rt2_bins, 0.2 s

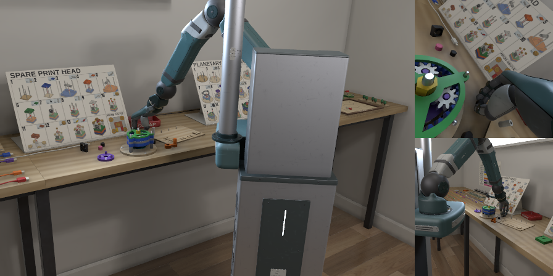R 344 497 15, 0 0 -100, 52 85 0, 8, tips 16 34 124, 24 56 125, 7 57 125. Base. Camera -1191 221 558, 94 1 -33, 2 -100 4

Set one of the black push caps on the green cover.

0 128 128 133 128 128 128 255 128 130 128 128 127 127 128 127 128 128 128 128
